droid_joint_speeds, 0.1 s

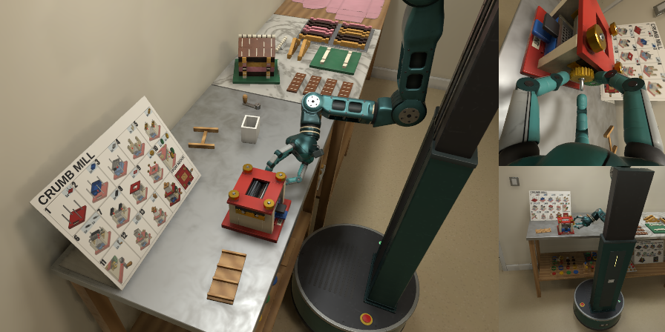R joints -11 -16 107 53 -93 -8, 323 240 940, 46 79 -40, 85 -26 46, 42, tips 0 -31 152, 27 16 152, -22 13 150. Torso joints 798. Base. Camera 89 965 1700, 28 -67 -69, -92 -39 0

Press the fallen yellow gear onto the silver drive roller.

[0.00, 0.00, 0.00, 0.00, 0.00, 0.00, 0.67, 0.000, 0.000, 0.000, 0.000, 0.000, 0.000, -0.012, 0.005, 0.004, 0.000, 0.000, 0.000, 0.00]
